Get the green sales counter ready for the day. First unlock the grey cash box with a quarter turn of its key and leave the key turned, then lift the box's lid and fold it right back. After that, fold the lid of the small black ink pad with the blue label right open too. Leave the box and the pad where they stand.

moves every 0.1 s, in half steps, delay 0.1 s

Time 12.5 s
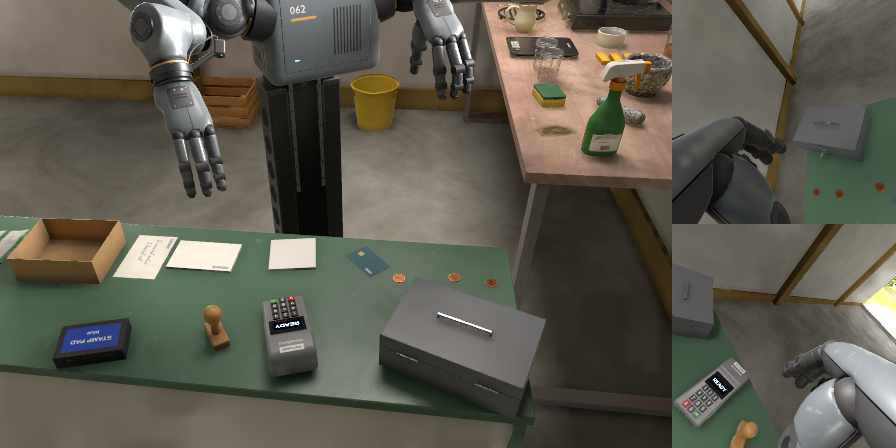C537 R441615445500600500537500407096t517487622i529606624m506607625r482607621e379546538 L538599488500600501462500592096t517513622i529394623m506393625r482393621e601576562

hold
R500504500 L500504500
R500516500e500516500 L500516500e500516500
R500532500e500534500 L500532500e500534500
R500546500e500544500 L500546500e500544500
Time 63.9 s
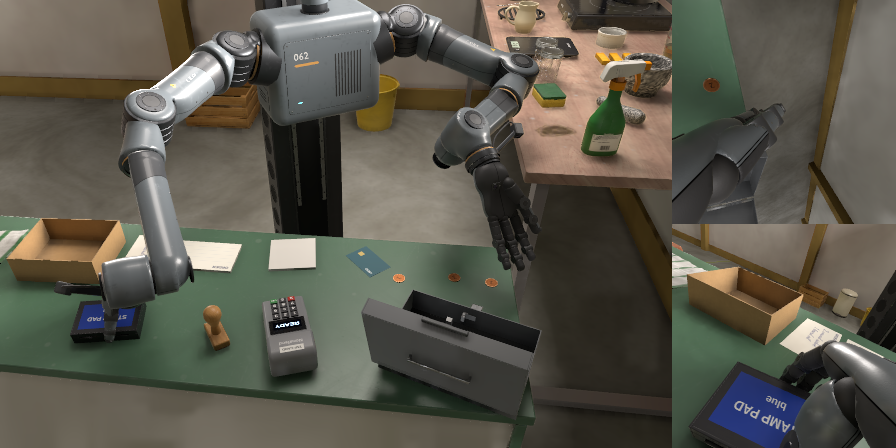C537 R391685431469595497495501600071t516501623i527589625m506589624r484589621e405615491 L576645445536484408495401515028t558397574i533358596m506347601r478356597e600631566

R504500505490520476500 L405492520494524502500
R512500504490524478500 L402492522494526502500
R515500507490528482500 L401494520494526500500
R516500509491530486500 L401494520494528500500
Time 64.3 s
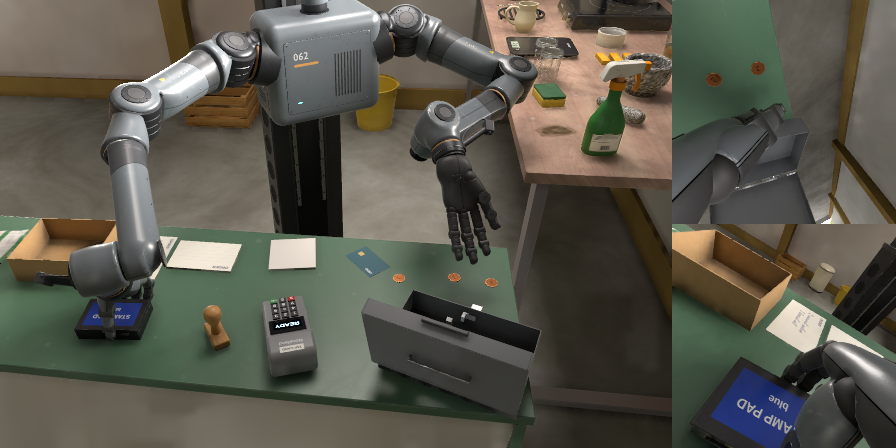C537 R394685433483598494514509599071t516501623i527589624m506589624r484589621e399613494 L555643450519481404500402520028t558397574i533358596m506347601r478356597e599633565

R518498509494532489500 L401494520494526500500
R520500508497534492500 L401496520494526502500
R520502508498534494500t504534497 L401496520494526502500
R520500510499534496500 L403498519494528500500
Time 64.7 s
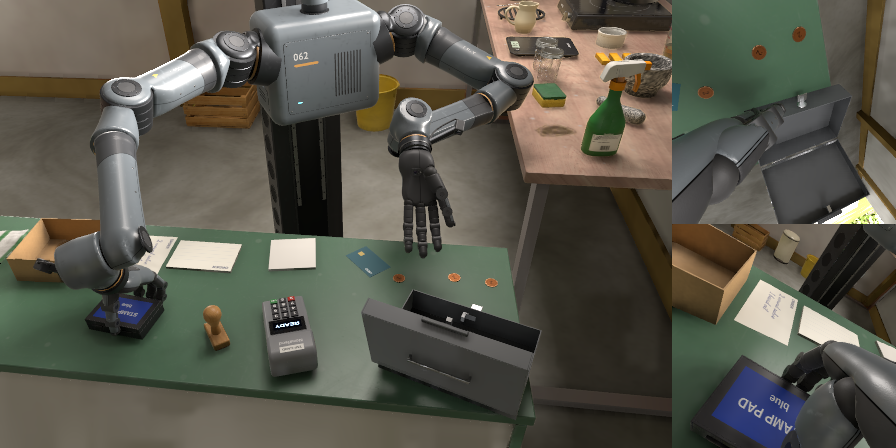C537 R398685434487599494538511592071t516501623i527589624m506589625r484589621e395612497 L533642454500477403505403523028t558397574i533358596m506347601r478356597e596636562

R522500509499536498500e488490508 L401498520494528500500
R522500509501536497500e491488510 L401500520494526502500
R522500509501534497500 L400500518494526502500
R520500508499534498500 L402500517494526500500
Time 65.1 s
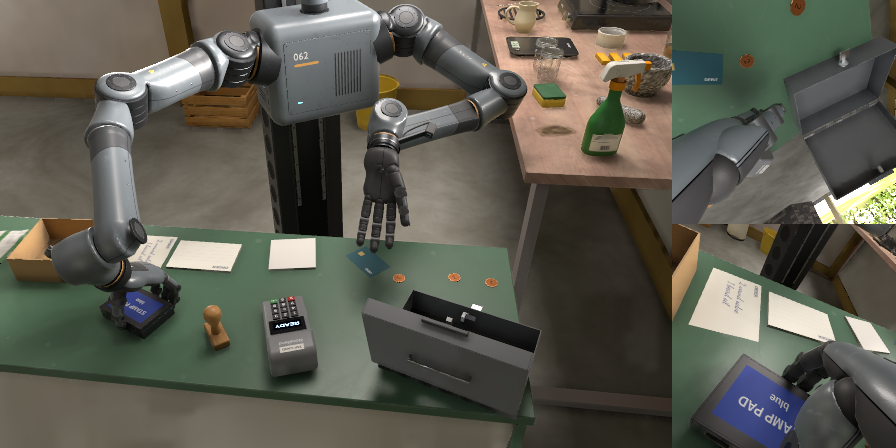C537 R403685436486599497561511579071t517501623i527589624m506589625r484589621e393609499 L510642458481472406511404526028t558397574i533358596m506347601r478356597e591639557

R520500508499534498500 L402502517494528500500
R515500507499530498500 L402502517494528500500
R513500506500522500500 L402502517494526502500
R508500504500512500500 L402504517496526501500e460516471
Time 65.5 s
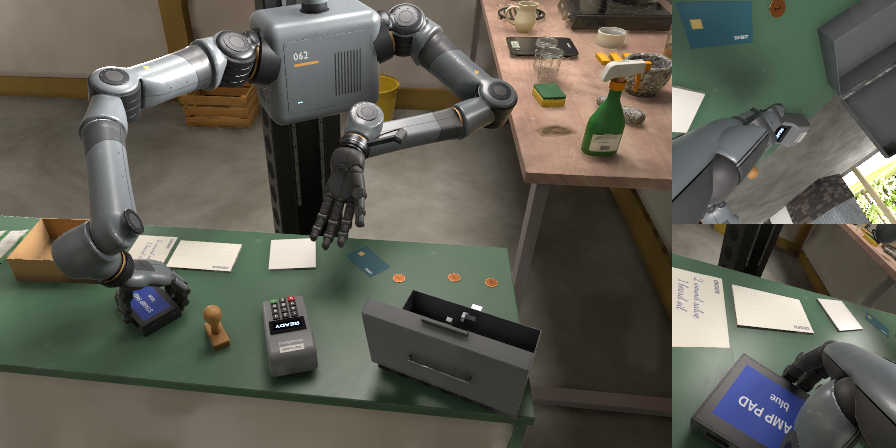C537 R406685438486599500576511564071t517501623i527589624m506589625r484589621e389608502 L488642461464468413517406528028t558397574i533358596m506347601r478356597e584642550

L402506517496526499500
L400506516494528500500
L400506516494528500500
L402508515494528502500
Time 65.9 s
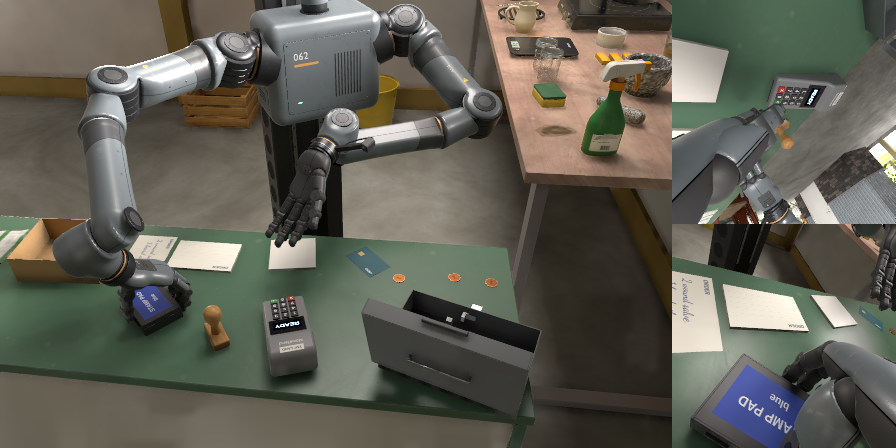C537 R406685438486599500577511562071t517501623i527589624m506589625r484589621e389608502 L466643465447464423523407528028t558397574i533358596m506347601r478356597e574644544

L402508515494528502500
L405508514494526500500
L410508514496524499500
L430508512498520501500
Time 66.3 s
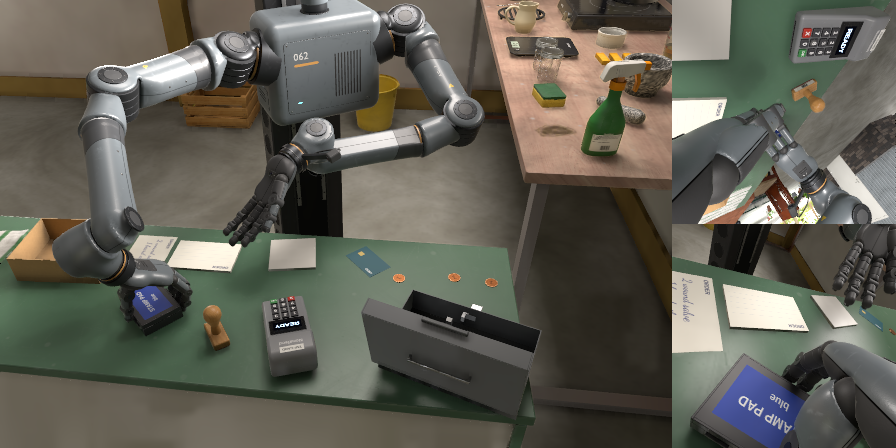C537 R406685438486599500577511562071t517501623i527589624m506589625r484589621e389608502 L445645468434460436529408527028t558397574i533358596m506347601r478356597e563646538

L454504508498514501500
L478502503
L492500501
hold
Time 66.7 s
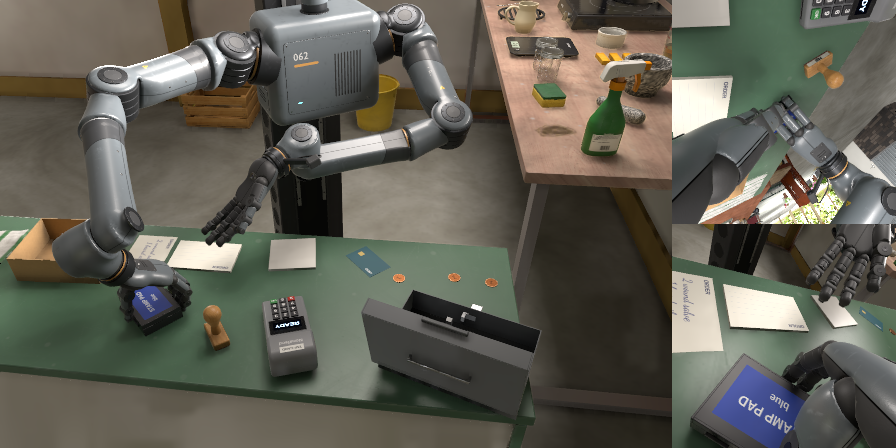C537 R406685438486599500577511562071t517501623i527589624m506589625r484589621e389608502 L438645469430459441531409526028t558397574i533358596m506347601r478356597e558646537

hold
Rt502531499i499483500m500492499r500495500
Rt501524500i500488500r500495500
Rt501512503i501505499m500502499r499500500
Rt500486498i503524492m500519495r499509499
Rt500469488i504536485m500531490r497530491
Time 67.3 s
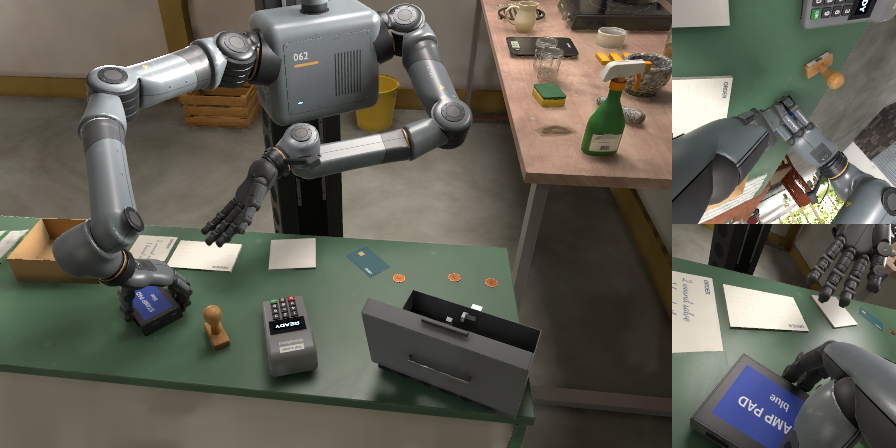C537 R406685438486599500577511562074t517501624i528592624m506591624r484590621e389608502 L438645469430460441531409526028t558397574i533358596m506347601r478356597e558646537

Rt500464484m500533487r497533488
Rt500473484r497531485
Ri501509493r498517489
Rt499484490i501505496m500507495
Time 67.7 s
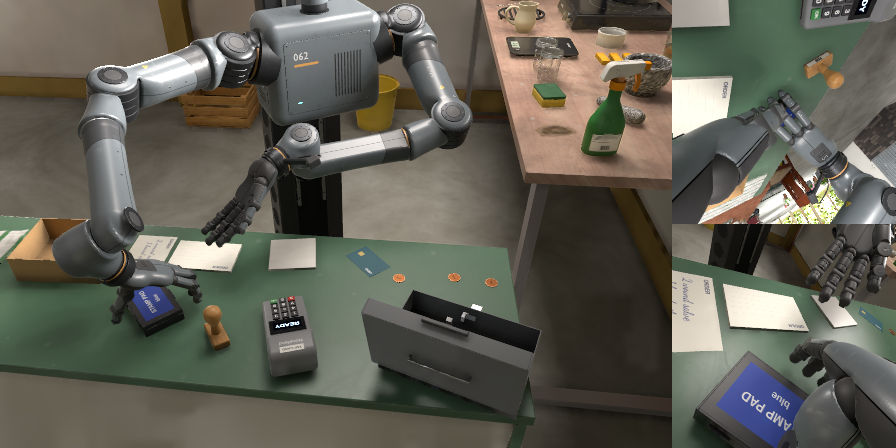C537 R406685438486599500577511563096t519480617i531625610m506625611r480626608e389608502 L438645469430460441531409526028t558397574i533358596m506347601r478356597e558646537

hold
hold
R501490502499522498500
R501480504499544496500
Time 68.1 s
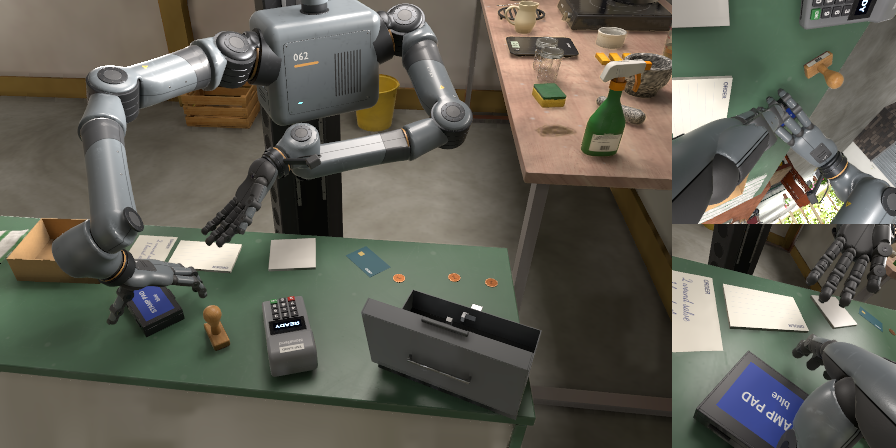C537 R407685438486599500578511561096t517466610i532629606m506631608r480630604e388607503 L438645469430460441531409526028t558397574i533358596m506347601r478356597e558646537

R500480506499552496500
R501488508501550496500t500499498
R502494506501552496500
R502496506499552496500t499503503i500498502m500498502r500497503
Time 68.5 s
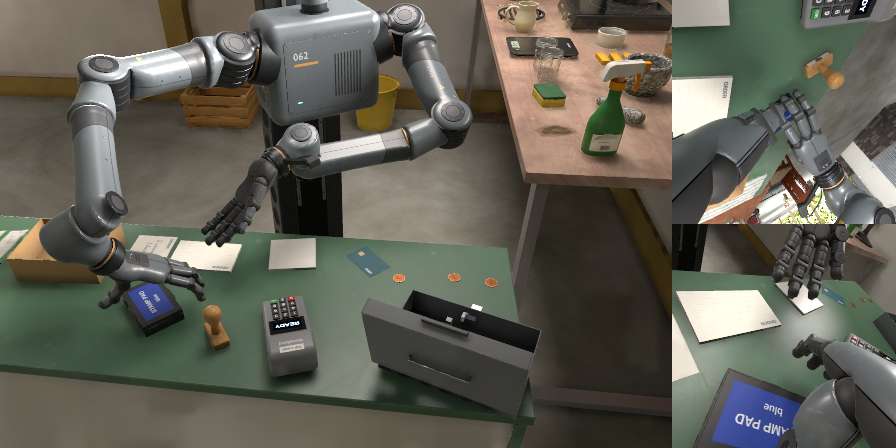C537 R407682440490599505596509527096t517464607i532629606m506631607r480630604e382603510 L438645469430460441531409526028t558397574i533358596m506347601r478356597e558646537

R503498508498550494500t500511509i499492507m500492507r501492507
R501498508498550494500t500510508m500493506r501494506 L501500502
R500498506499552496500i500495503m500496502r501493506
R502498506499552496500t500498499i500499501m500499501r500499501
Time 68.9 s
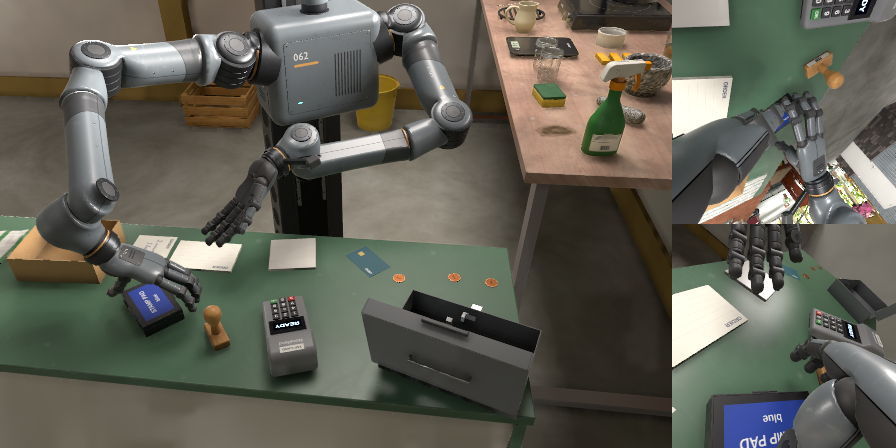C537 R407681441495600507599506489096t517472614i531623612m506624613r480624610e376598518 L438645469430460441531409526028t558397574i533358596m506347601r478356597e559646537

R503500508499550496500t500501501i500496503m500496504r501495504
R503502508498550494500i500498502m500497503
R501502508498550494500t500503502i499496504m500495504
R500504506499550496500t499507504i500496502m500498501
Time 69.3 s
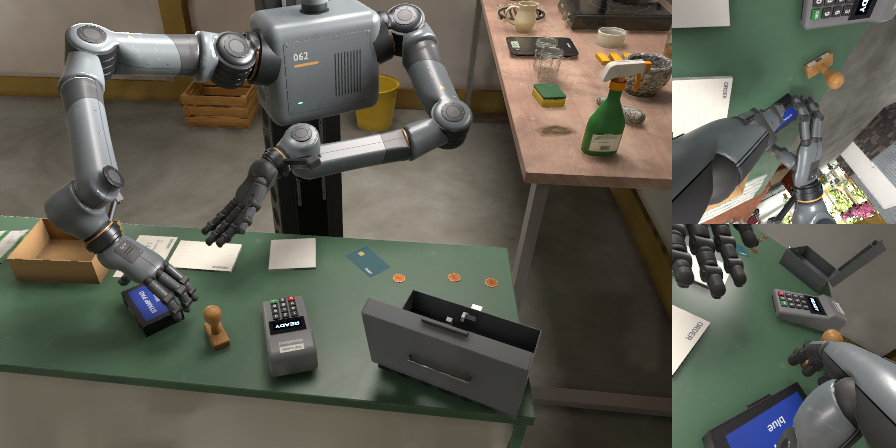C537 R408682442501600507588502452096t517473615i531620614m506621616r481619614e373592526 L438645469430460441531409526028t558397574i533358596m506347601r478356597e559646537

R500506506499552498500t500499499i500499501m500498501
R503504508499548496500t500501500i500497501m500499500
R504500505497530497500t500507503i500493503m500496501
Rt500498499i500499500m500500501
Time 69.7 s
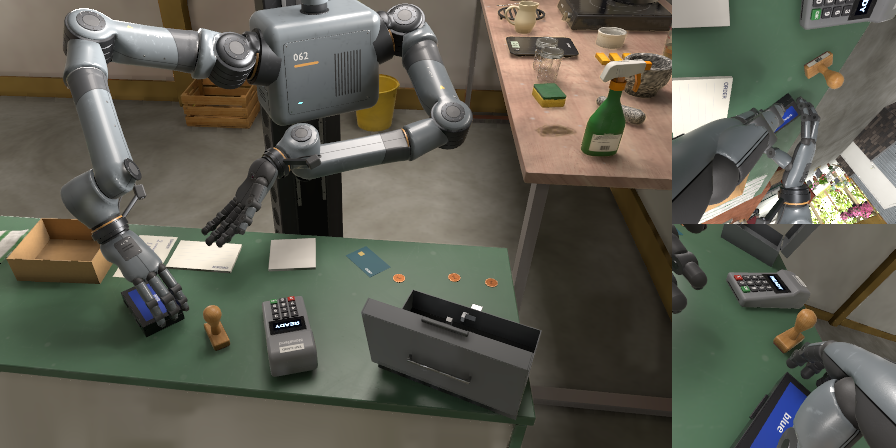C537 R408682444505600505566500425096t517477617i530617616m506619617r481619614e372588532 L438645469430460441531409526028t558397574i533358596m506347601r478356597e559646537

Rt500497498i500502499m500501500
Rt500495497
R500498500500502500500t500500499i500501501m500497502r500497502
R499480498501514502500t500506503i499494505m500491506r501491505
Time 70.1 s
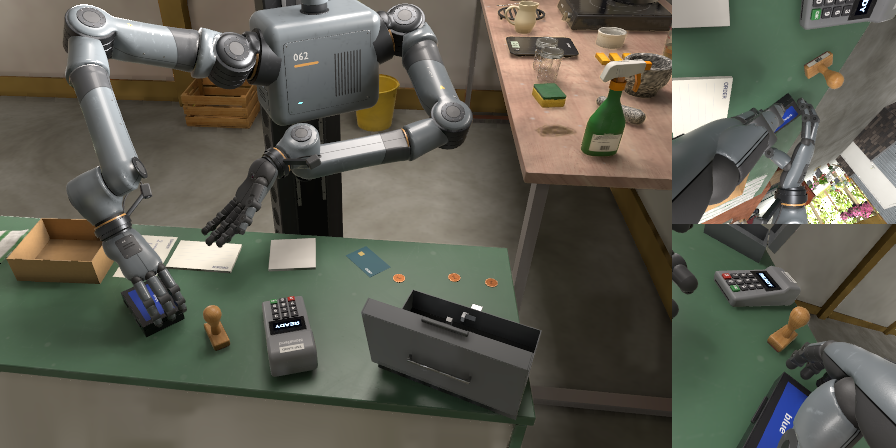C537 R408682443506600504564499423096t517476616i530617616m506619617r481619614e372588532 L438645469430460441531408526028t558397574i533358596m506347601r478356597e559646537

R499462496499526503500t500511506i499489507m500488507r501487507e497484529
R499468496497534503500t500511506i498486507m500488505r501488505
R501484496494538502500t500506503i499491504m500494502r500496502
R501496496496540501500t500506502i499494502m500496501r500496501
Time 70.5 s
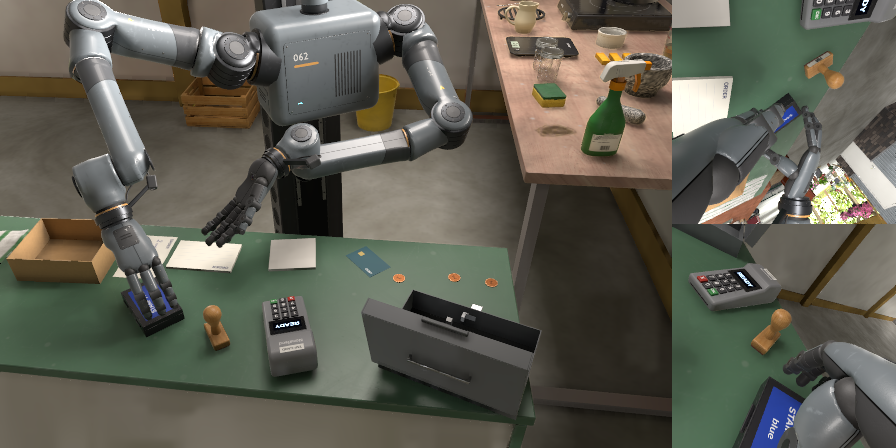C537 R408677443504600502547500412096t517486621i529606623m506606624r482606621e372585537 L438645469430460441531409526028t558397574i533358596m506347601r478356597e559646537

R502496495496538501500i500499500m500498500
R505496496494538502500t500509502i500496501m500496500r500497500
R502496495494542502500t500499500i500499500m500500499
R502496493494550502500t500499500i500501500m500499500
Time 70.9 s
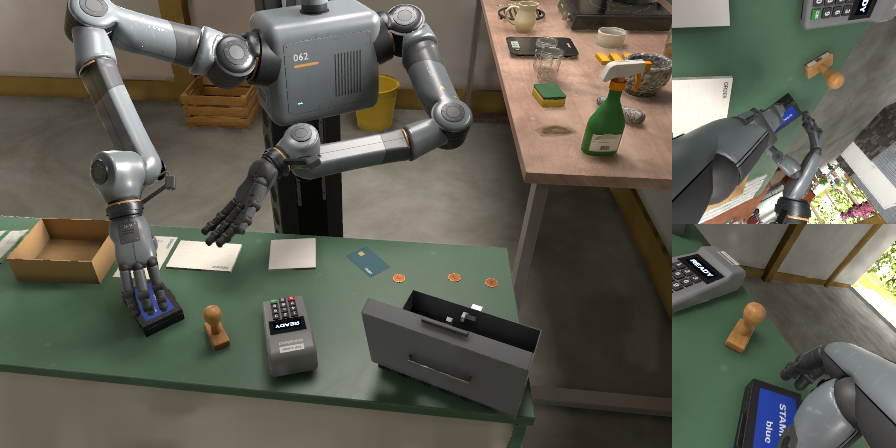C537 R408676442502600498520497402092t517493624i529602625m506603624r482603621e372584538 L438645469430460441531409526028t558397574i533358596m506347601r478356597e559646537

R501498491494554502500
R501498491492552503500i500501500
R501498491492552503500
R501498491495554504500
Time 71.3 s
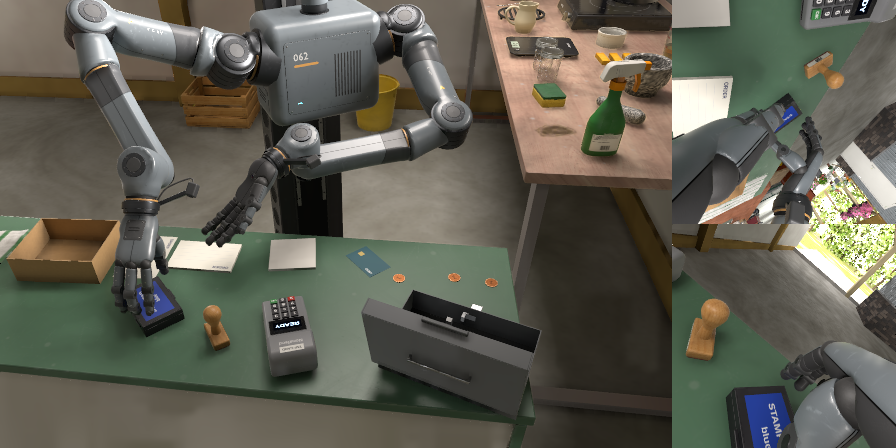C537 R408676440499600493482493402096t517490623i529603625m506603624r482603621e372587535 L438645469430460441531409526028t558397574i533358596m506347601r478356597e559646537

R504502492495554504500
R502504493495552504500
R501506491495552504500
R501508491495554504500
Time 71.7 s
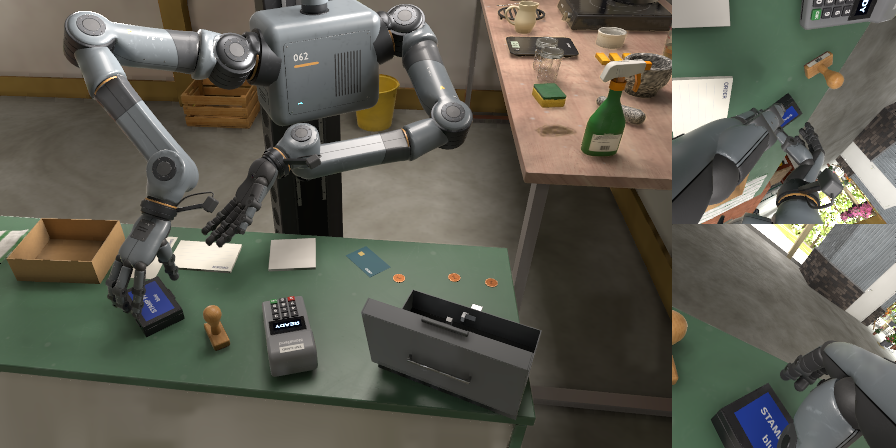C537 R408676438493599491446488417095t517491623i529603625m506602624r482603621e373594526 L438645469430460441531408526028t558397574i533358596m506347601r478356597e559646537

R502508493495552504500e520532447
R502510493497548503500e521530450
R502520495497534503500
R500540500501516502500
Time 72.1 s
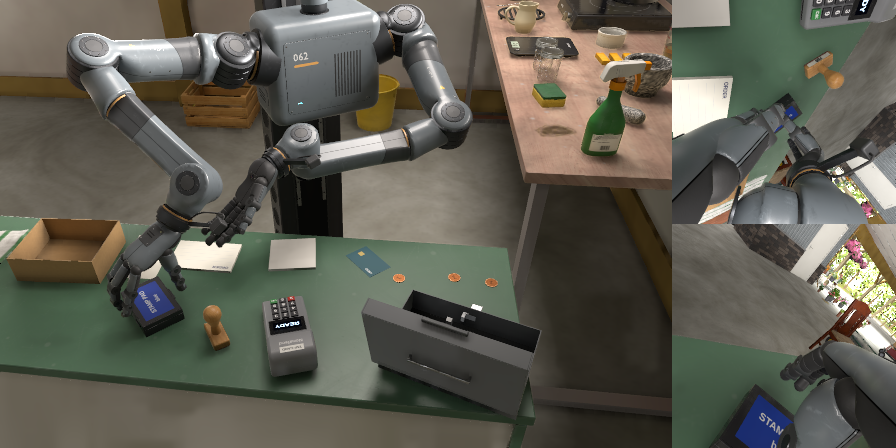C537 R408678436487599491420484442095t517491623i529603625m506602624r482603621e377601516 L438645469430460441531409526028t558397574i533358596m506347601r478356597e559646537

R498534501500504500500
R498516501
hold
hold
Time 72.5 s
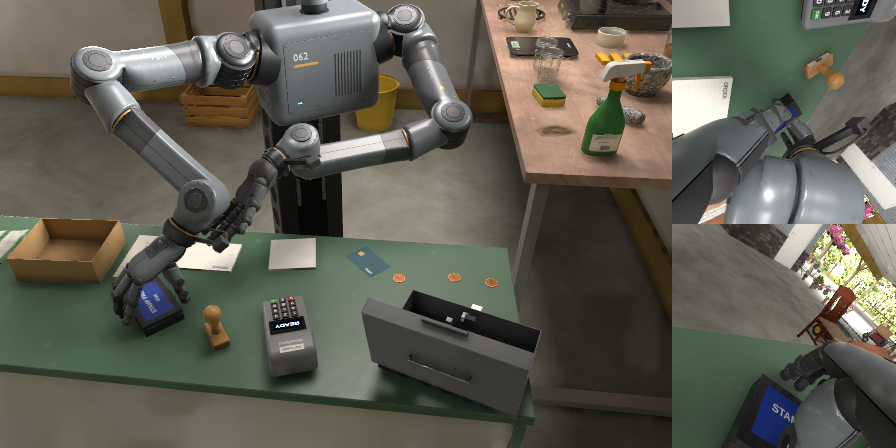C537 R408684436487599491418484446095t517491623i529603625m506602624r482603621e378603515 L438645469430460441531408526028t558397574i533358596m506347601r478356597e559646537

hold
R500500500
R500502500
R501506502
R501508502
